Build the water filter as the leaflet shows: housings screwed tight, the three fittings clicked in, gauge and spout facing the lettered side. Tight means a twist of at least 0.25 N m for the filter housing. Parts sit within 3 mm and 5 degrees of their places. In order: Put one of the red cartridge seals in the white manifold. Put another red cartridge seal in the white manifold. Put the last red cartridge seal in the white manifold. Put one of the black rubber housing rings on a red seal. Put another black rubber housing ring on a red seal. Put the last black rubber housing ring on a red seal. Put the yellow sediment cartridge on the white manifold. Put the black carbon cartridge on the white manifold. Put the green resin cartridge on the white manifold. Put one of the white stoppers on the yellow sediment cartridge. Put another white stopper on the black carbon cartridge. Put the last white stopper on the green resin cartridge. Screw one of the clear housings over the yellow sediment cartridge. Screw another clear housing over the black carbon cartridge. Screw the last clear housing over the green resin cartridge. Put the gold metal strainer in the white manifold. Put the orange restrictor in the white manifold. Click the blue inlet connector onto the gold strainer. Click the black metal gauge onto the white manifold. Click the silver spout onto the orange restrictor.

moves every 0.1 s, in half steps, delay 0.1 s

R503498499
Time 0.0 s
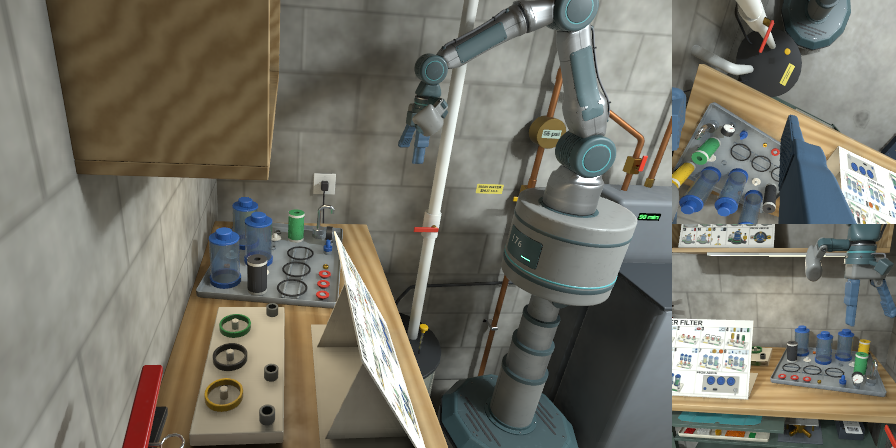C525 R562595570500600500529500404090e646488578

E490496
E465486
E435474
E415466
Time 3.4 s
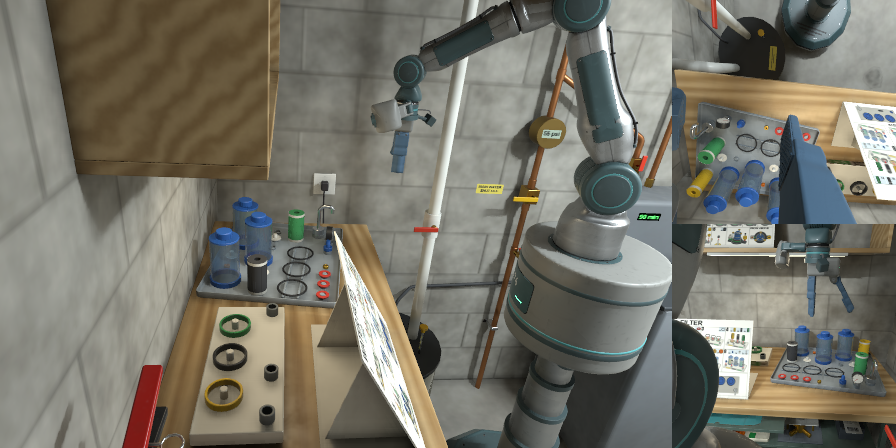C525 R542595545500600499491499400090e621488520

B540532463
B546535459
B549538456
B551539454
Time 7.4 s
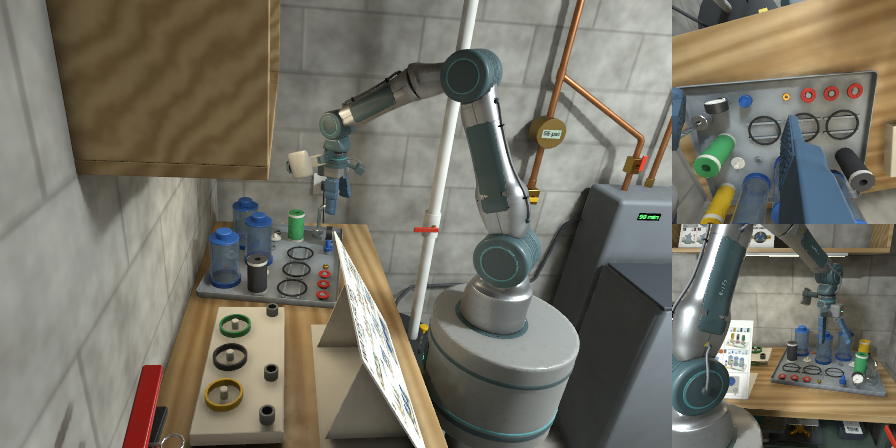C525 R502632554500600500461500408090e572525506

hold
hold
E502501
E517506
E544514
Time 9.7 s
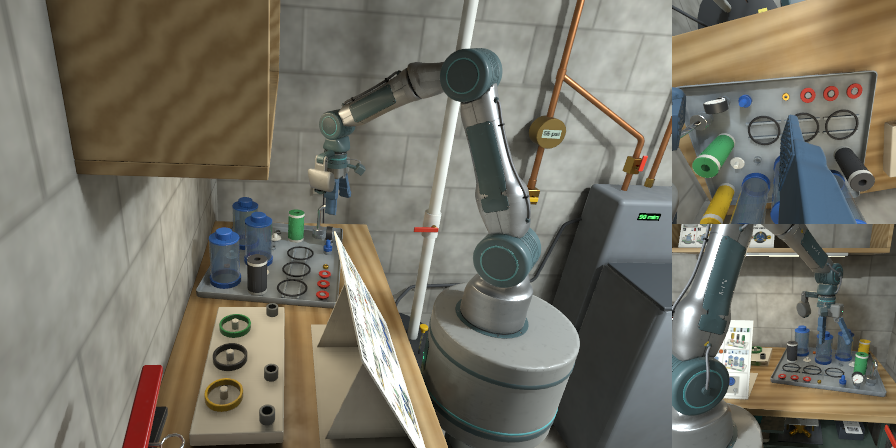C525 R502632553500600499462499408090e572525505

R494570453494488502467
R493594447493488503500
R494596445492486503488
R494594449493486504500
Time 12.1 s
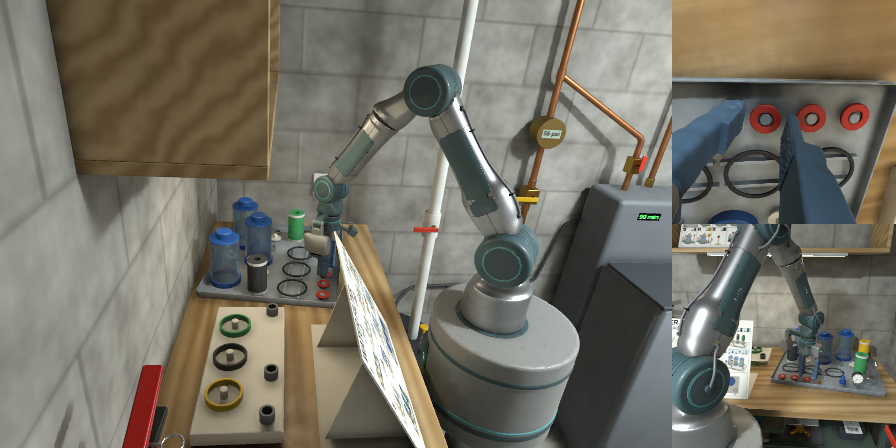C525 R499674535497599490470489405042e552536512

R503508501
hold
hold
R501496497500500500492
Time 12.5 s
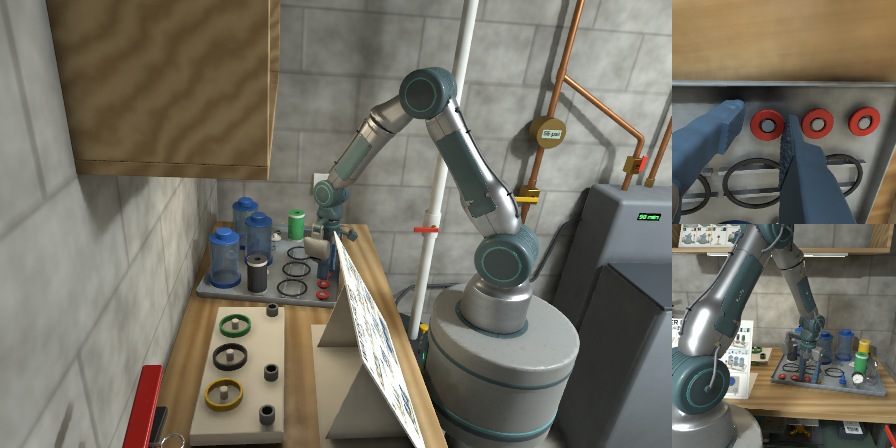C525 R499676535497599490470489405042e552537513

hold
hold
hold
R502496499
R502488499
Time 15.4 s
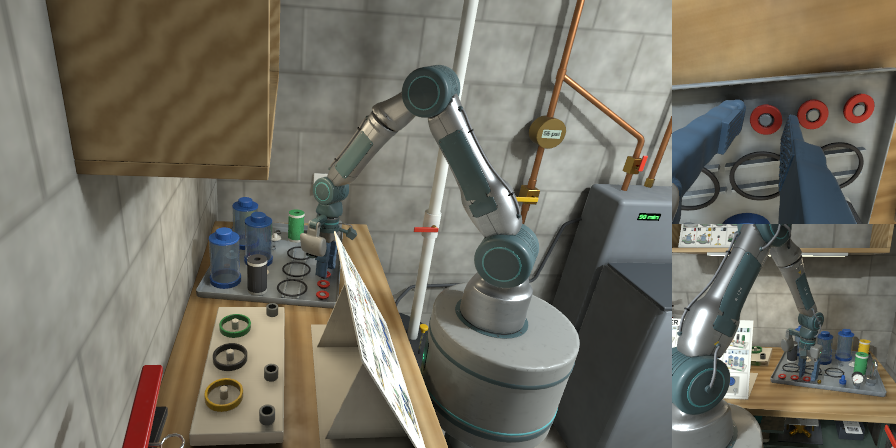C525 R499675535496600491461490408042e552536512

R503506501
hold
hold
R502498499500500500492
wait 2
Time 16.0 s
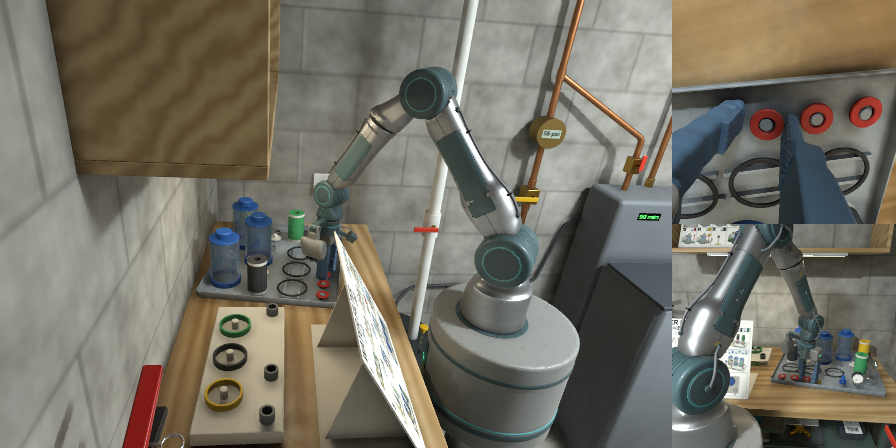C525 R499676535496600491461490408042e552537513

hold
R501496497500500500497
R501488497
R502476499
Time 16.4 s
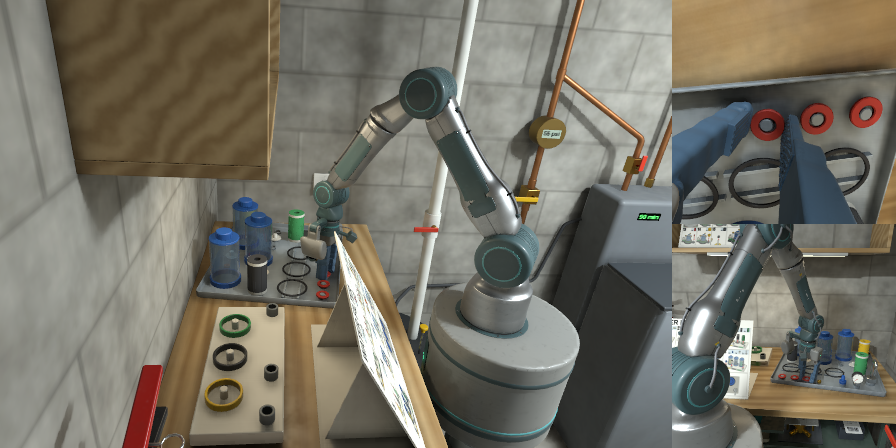C525 R499676535496600491461490408034e552537512

R502468499501500502496
R502466499501500502509
R502478499
R500492500499500498490
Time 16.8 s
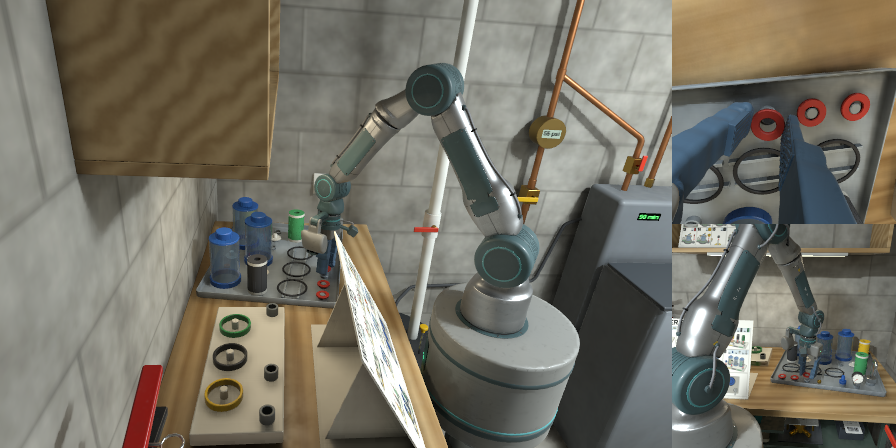C525 R499670535495599491461490408034e556534510

R502500499499500498509
R501498497
hold
hold
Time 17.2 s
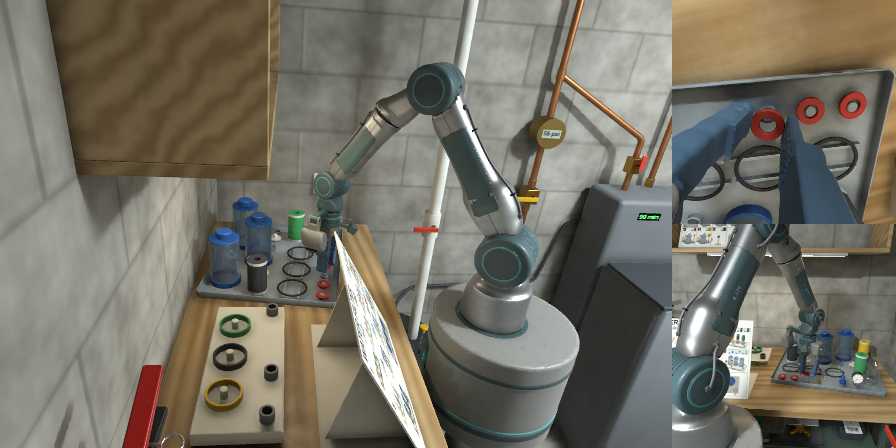C525 R499670535496600491461490408034e555534510

R502498499
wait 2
R496482486
R490466467
R478466431
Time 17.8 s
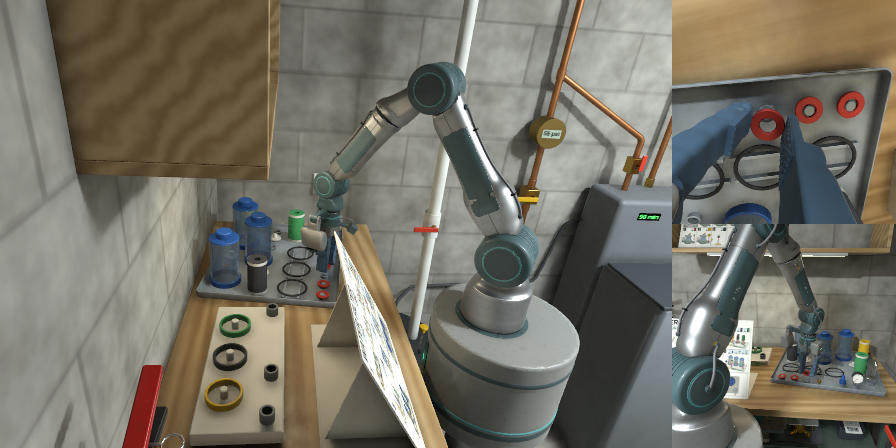C525 R498667533496600491461490408034e557532508

R466476399
R459488383500500500500
R458492379500500500500
R457494379
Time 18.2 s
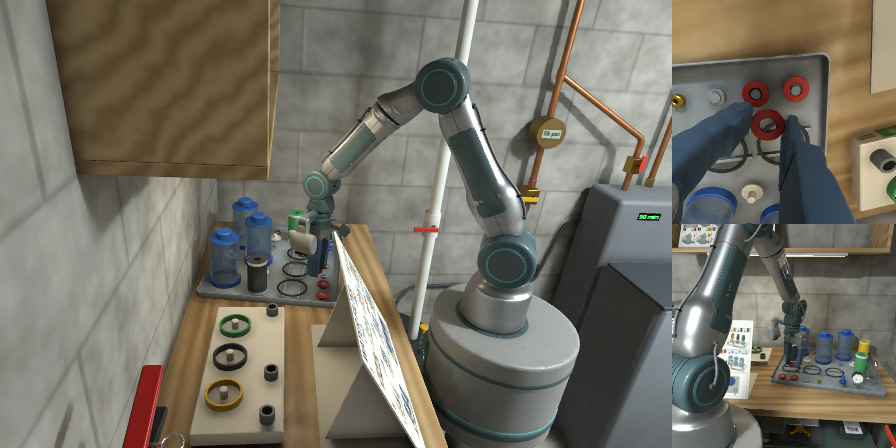C525 R490663512497600492461492408034e555531496

R459496378
R457496379498500501500
R457496379
R457496379500500500500
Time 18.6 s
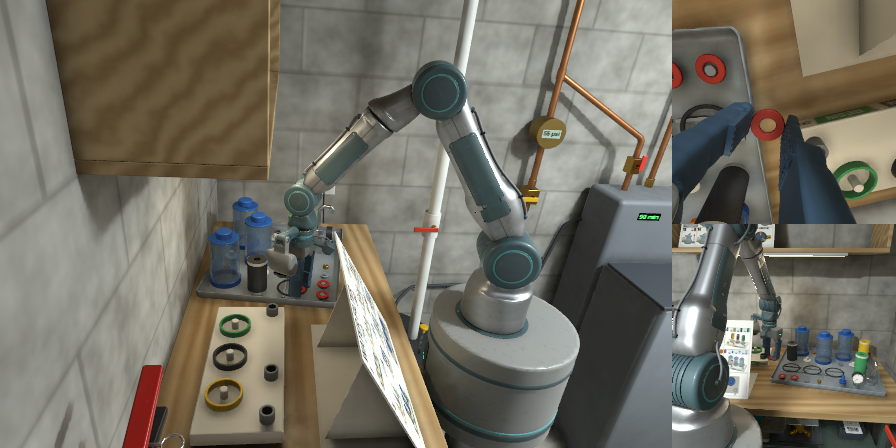C525 R481663486497600493461493408034e550533484

R457496379
R459496378
R457496379
R458496381
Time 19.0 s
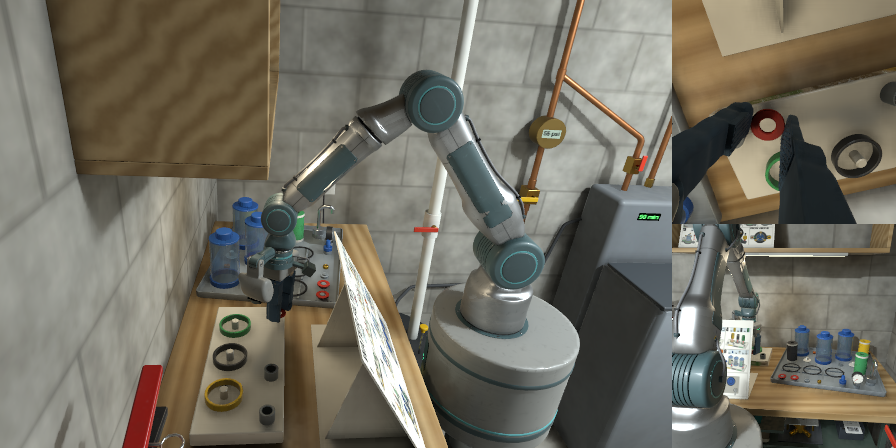C525 R472662459498600494461494408034e544537472

R458496381
R458496381500500500500
R460496380
R461498382
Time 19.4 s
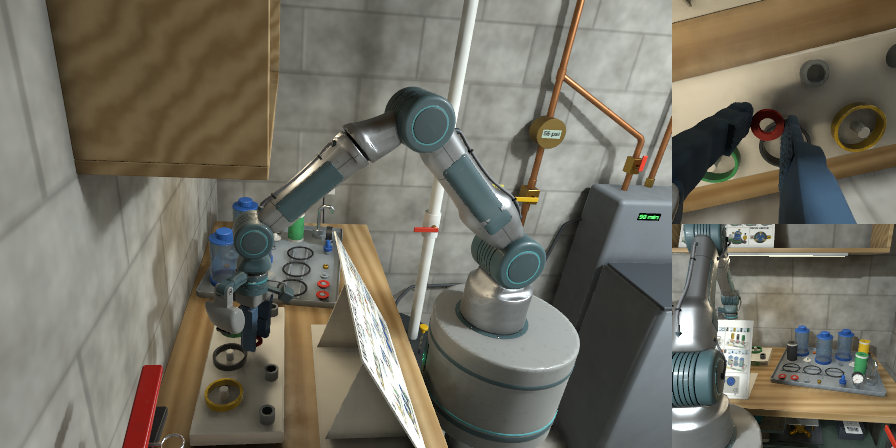C525 R462662433499600495461495408034e537546459

R462498390
R470500415
R480502443498500501500
R491500473
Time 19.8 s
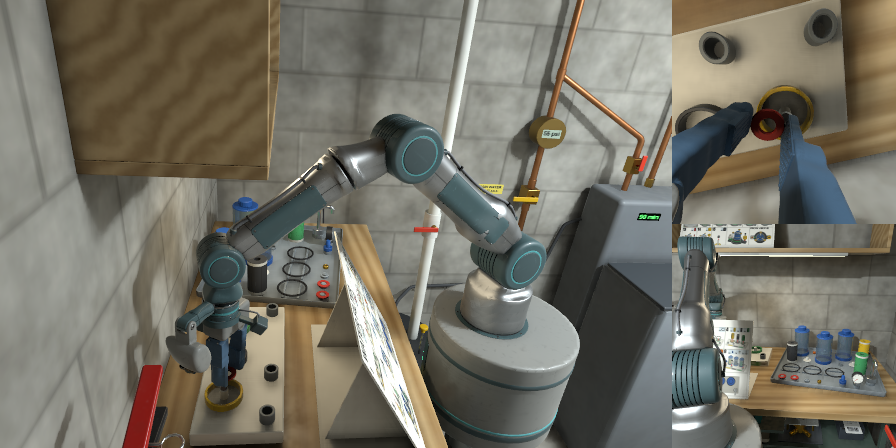C525 R455662412499600495461495408034e532555449

hold
R503498501
hold
hold
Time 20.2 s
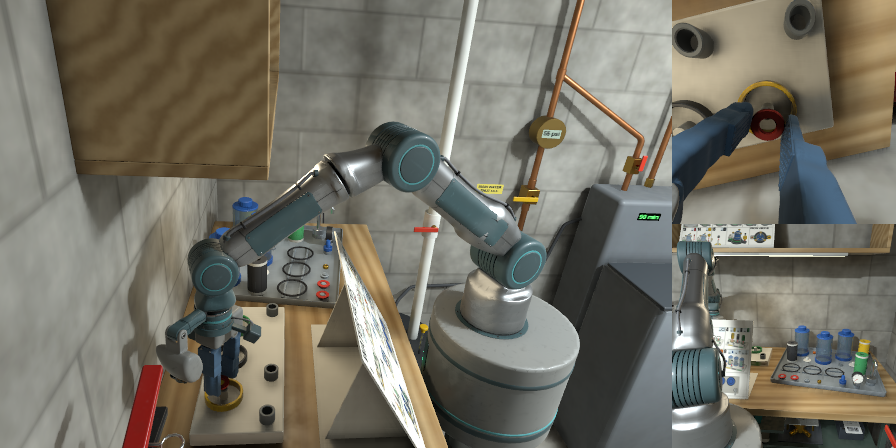C525 R454663409498600494461494408034e532556449

hold
R503496503
hold
hold
hold
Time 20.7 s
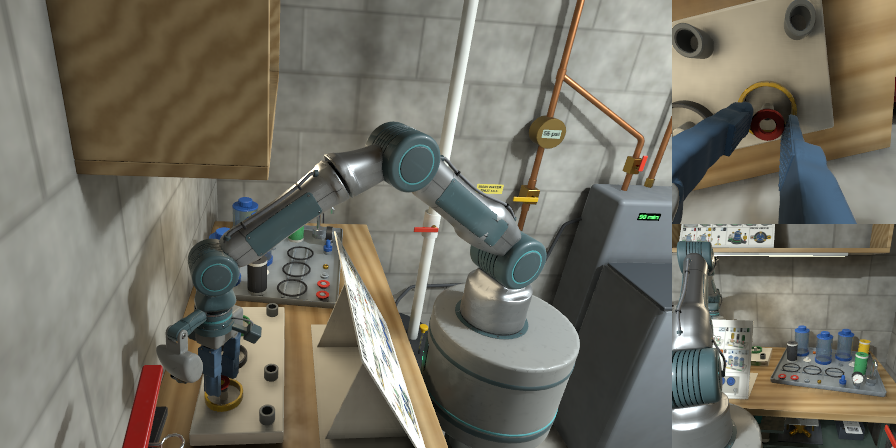C525 R454663410498600494461494408034e532556449

R508506503
R515516504
R512518503
R507516501
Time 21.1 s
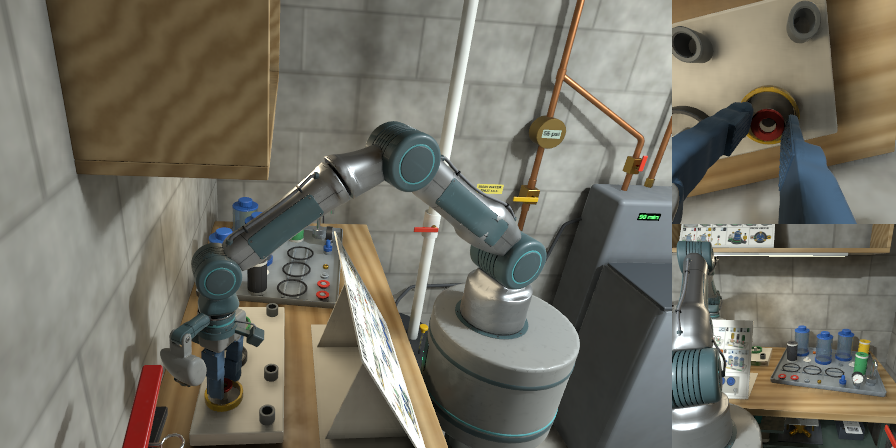C525 R455666410498600494461494408034e532556449

hold
R503502501500500500510
R503498501500500500506
hold
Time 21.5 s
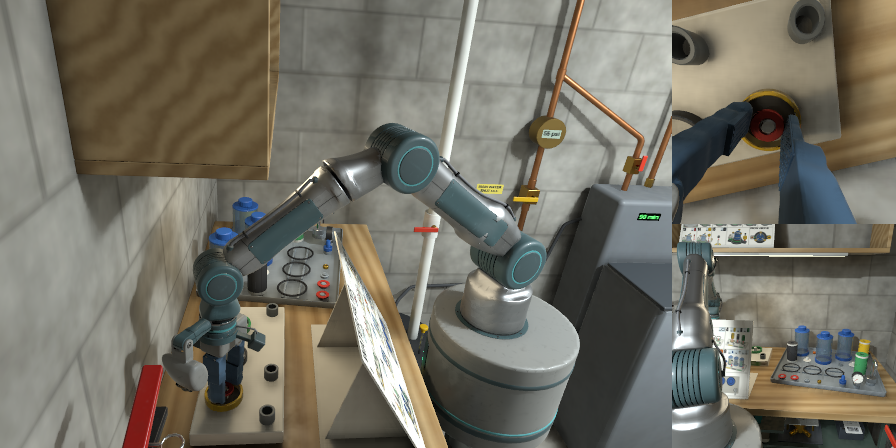C525 R455667410499600494461494408045e531556449

hold
hold
R502496499
hold
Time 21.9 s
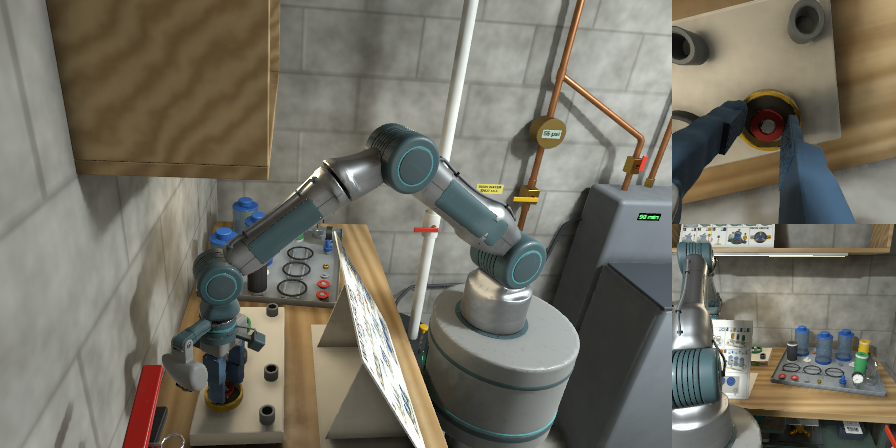C525 R455667410499600494461494408041e531556448

R502496499
hold
hold
R505482513500494500500
R510466528498488501500
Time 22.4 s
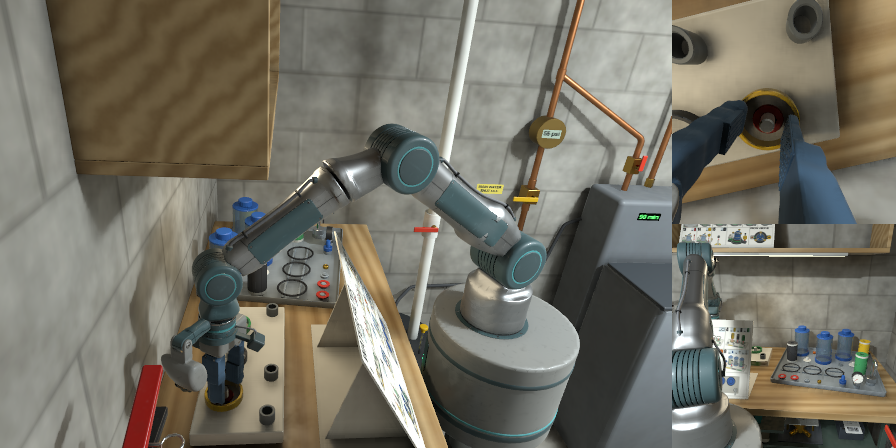C525 R455666410499600495462495408041e532556449

R521466563497476499500
R533478594496464495500
R537488612494458495500
R535494617495458497500
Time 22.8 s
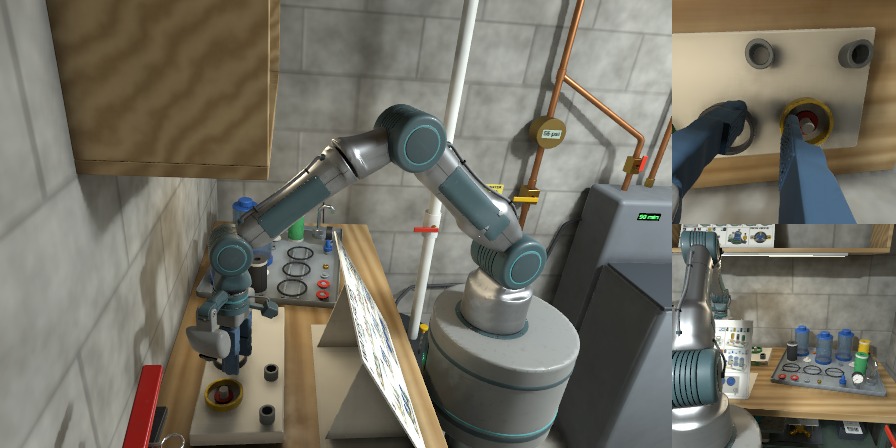C525 R461661428502600491485491401041e536547460

R535496618498458498500
R533498618498458498500
R534498619498458498500
R532500620498460500500
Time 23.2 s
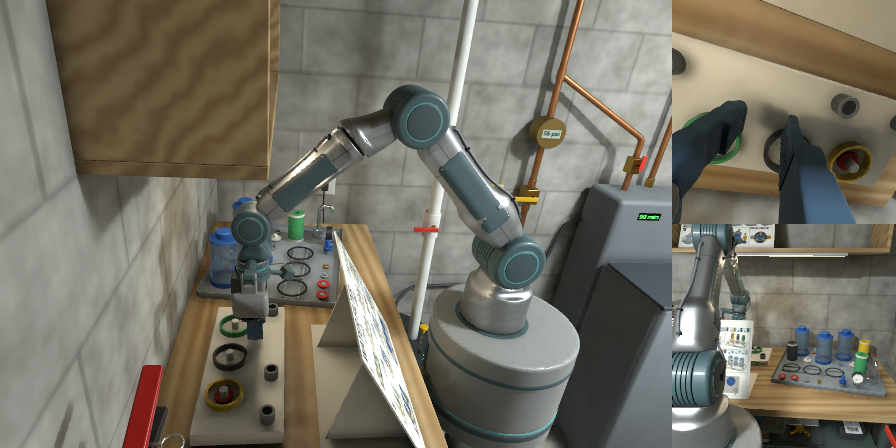C525 R468661454506599489517488402041e540541473

R533500620498460500500
R533500620498460499500
R533502619497458501500
R533502619497458501500
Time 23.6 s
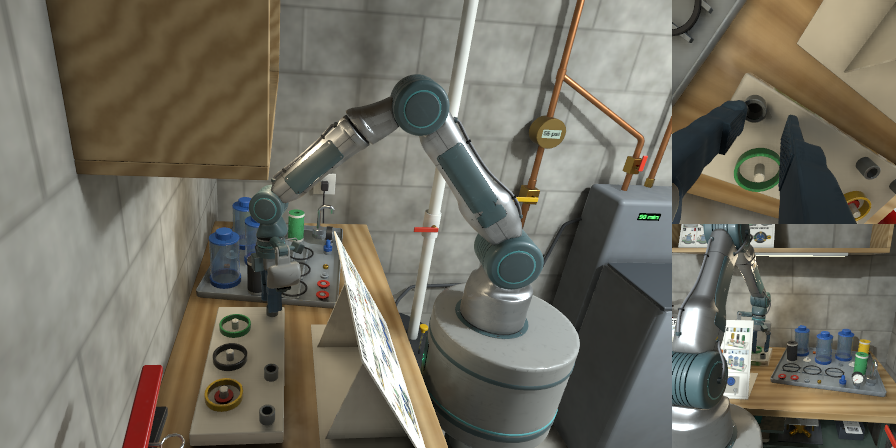C525 R474662480508599488546486413041e542538485

R539502618499458502500
R543502618499456502500
R552506613499452502500
R563508600500452503500
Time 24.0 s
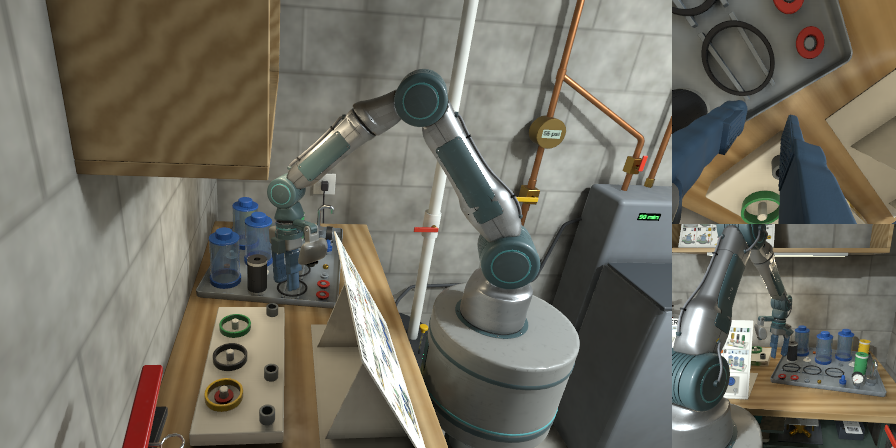C525 R483663505510599488573485433041e546536496

R582512560504454504500
R595514519508458504500
R581514494508468502500
R556510486507480501500
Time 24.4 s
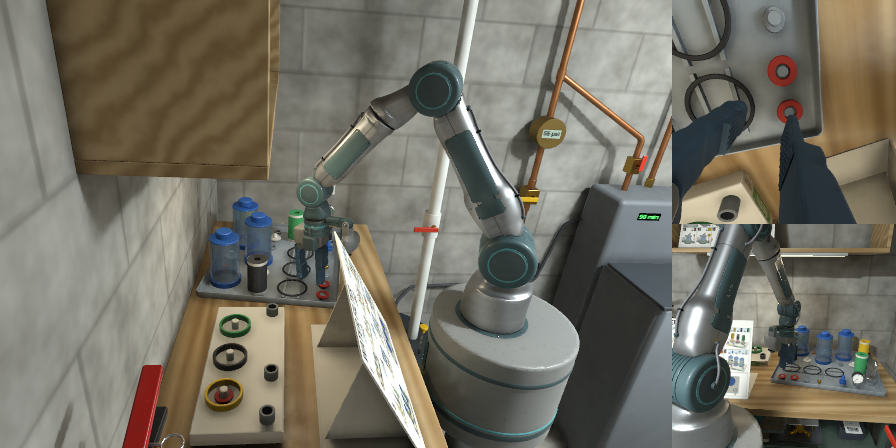C525 R501667512509599494590489458040e555531498

R529504491504490500500
hold
hold
hold
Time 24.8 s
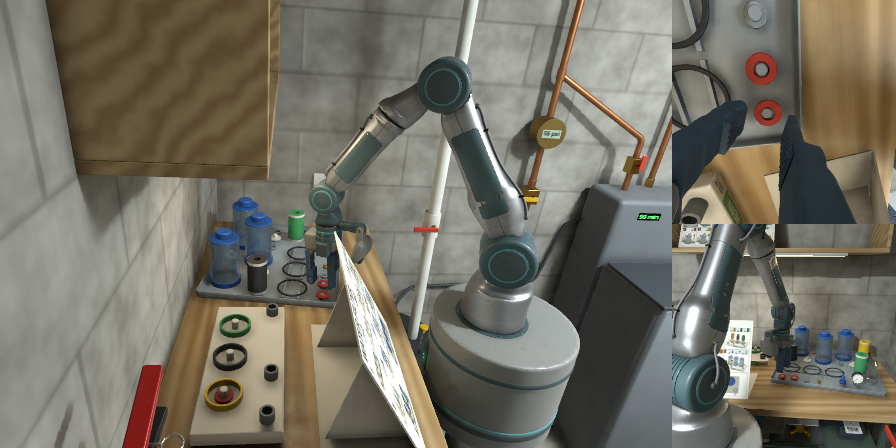C525 R504667511509600496592490462041e556530497

hold
hold
R501500497
hold
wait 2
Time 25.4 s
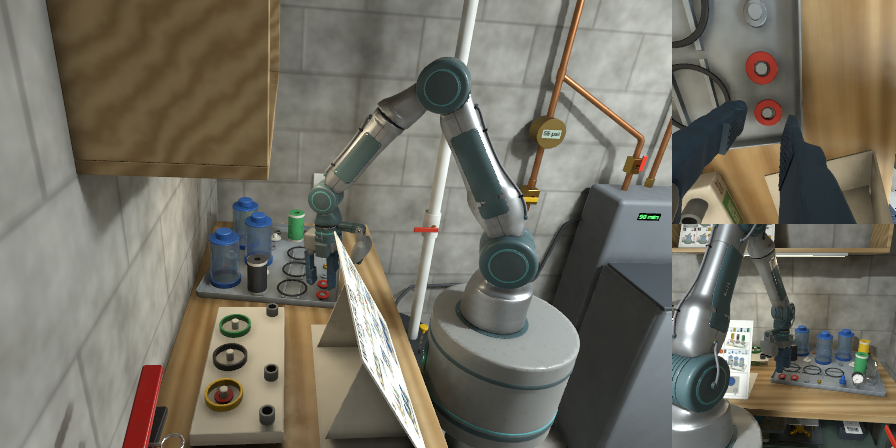C525 R504668511510599496592490462041e556530497

R506510500
R506522500
R504530500
R502530499
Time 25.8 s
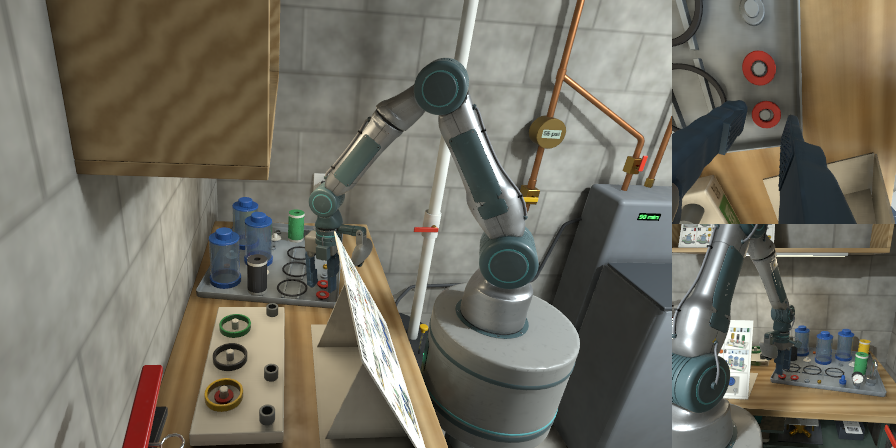C525 R505671511510599496592490462041e553532497

R502524499
R500514500
R500506500
hold
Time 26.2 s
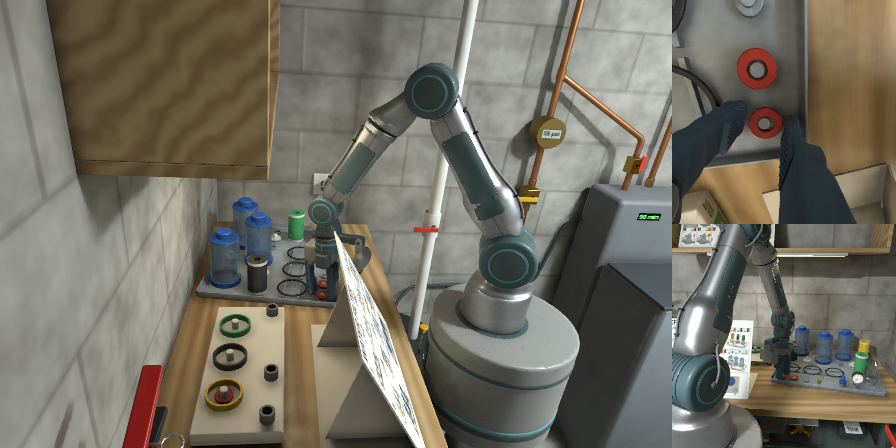C525 R505676511510599496592490462041e550534498

hold
R503496501500500500493
hold
hold
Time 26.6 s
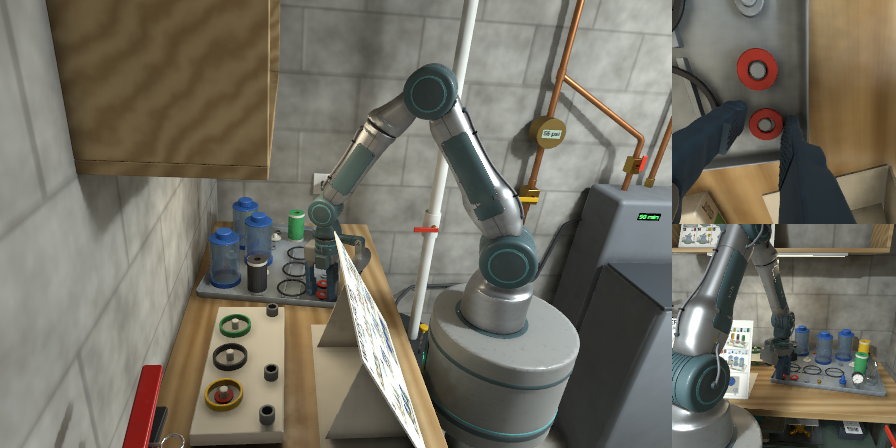C525 R505676511510599496592490462036e550534498

hold
R504498498
R504488498
R504478498
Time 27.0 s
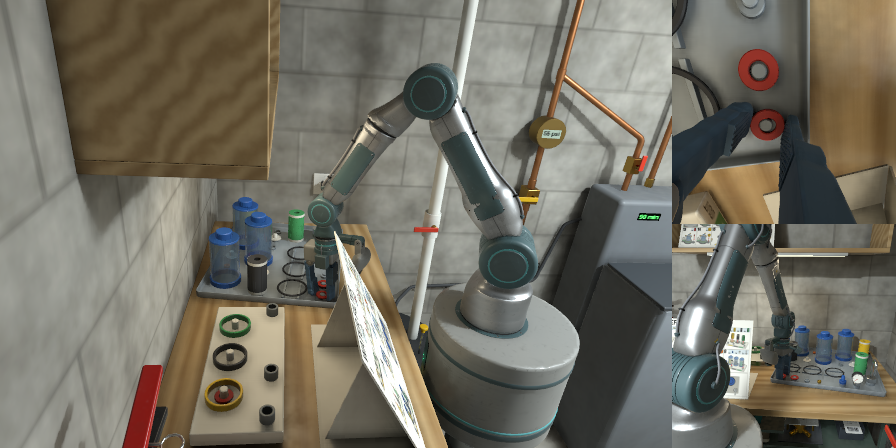C525 R505675511510599496592490462034e551533498

R504468498
R502466499
R500478500
hold
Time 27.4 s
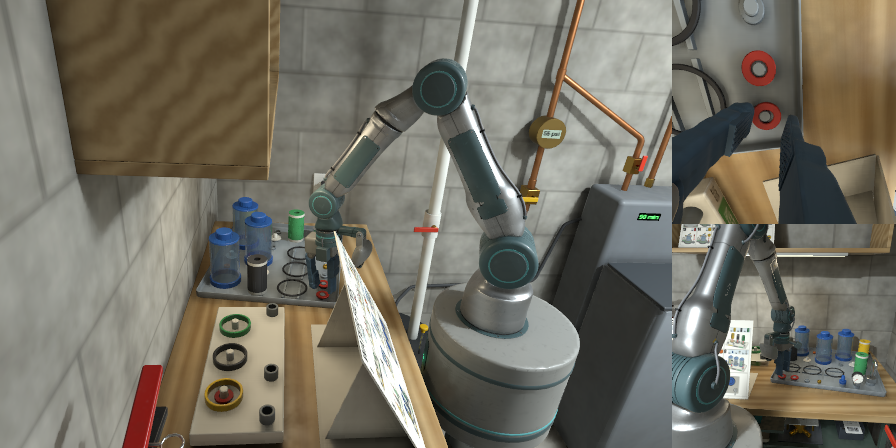C525 R505670511509599496592490462034e555531497

hold
R502498499500500500508
hold
hold
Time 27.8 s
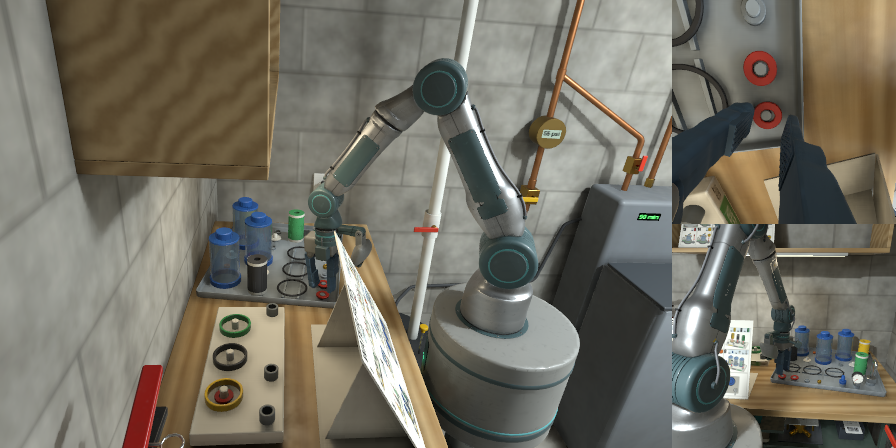C525 R505670511510599496592490462040e555531497

hold
hold
R504490500
R506482500
R504484498
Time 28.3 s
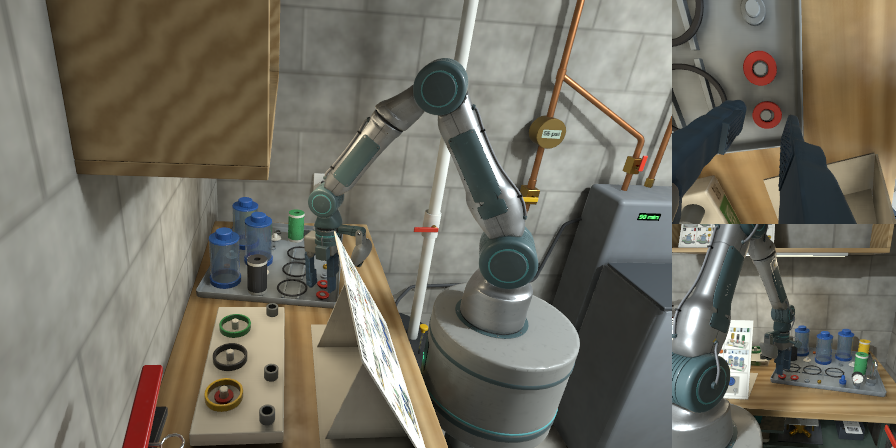C525 R505669511510599496592490462042e556530497

R502492499
hold
hold
R502512499
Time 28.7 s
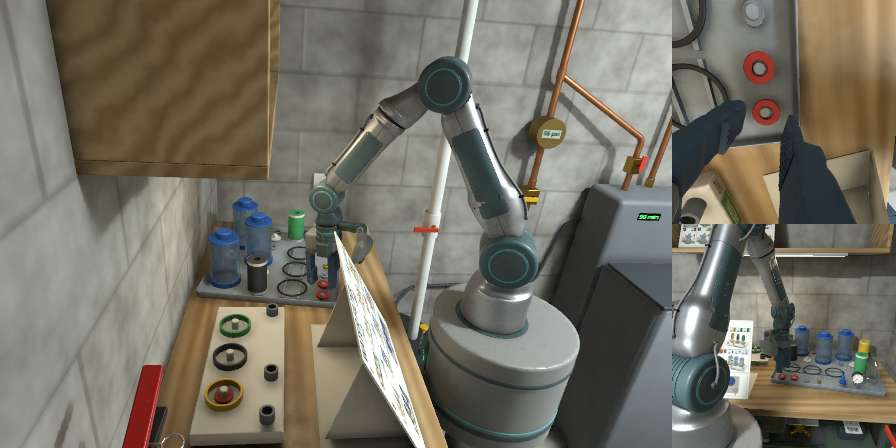C525 R505667511510599496592490462042e557530496

R502526499
R500532500
R501530502501502502500
R501524502
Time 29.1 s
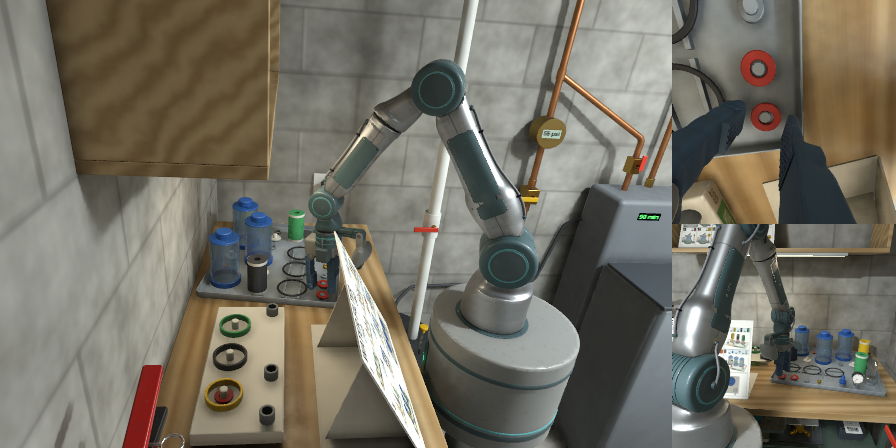C525 R505673511510599496592490462042e552533498

R500514500
R500506500
hold
hold
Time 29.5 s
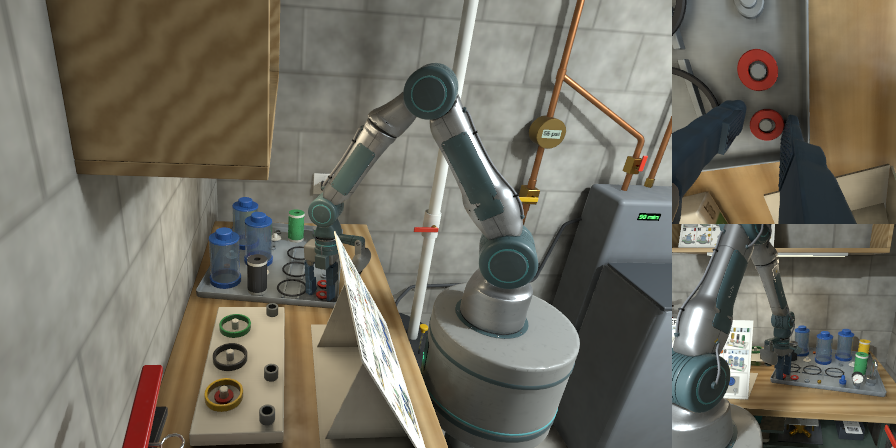C525 R505676511509600496592490461042e550534498

R502498499498500501492
hold
hold
hold
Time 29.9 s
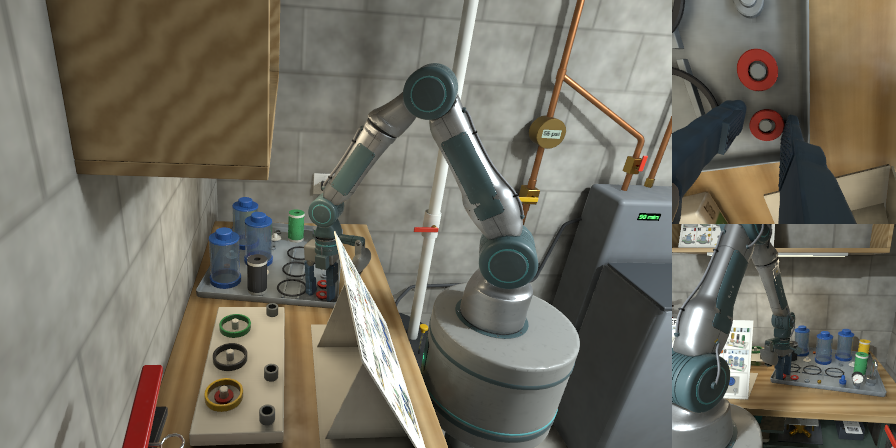C525 R505676511509600496592490461036e550534499

R502496499
R502486499
R502476499
R502468499
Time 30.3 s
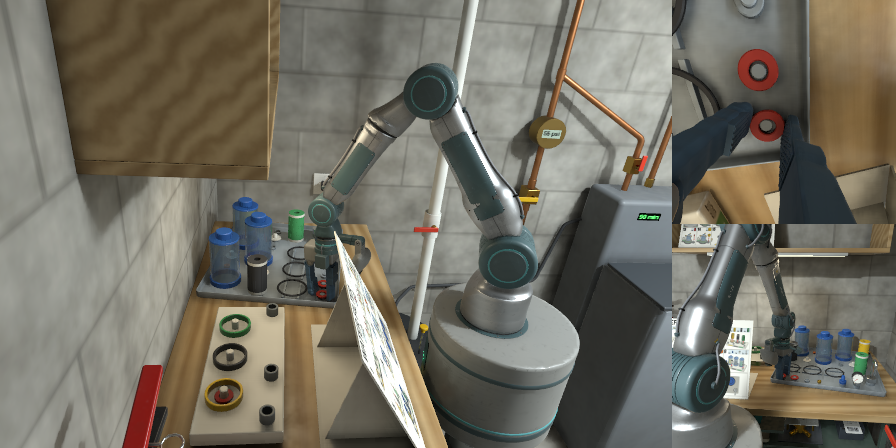C525 R504675511509600496592490461035e552533498

R503468501
R503478501
hold
hold
